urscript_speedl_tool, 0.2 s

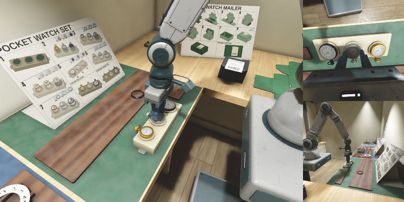R 31 404 424, 0 100 0, -47 0 -88, 35. Base. Camera 468, 1 64 77, 100 -2 0

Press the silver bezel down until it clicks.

speedl(in_tool([0.000, 0.000, 0.019, 0.00, 0.00, 0.00]), a=5)
rq_move(174)
set_base([0.000, 0.000, 0.00])
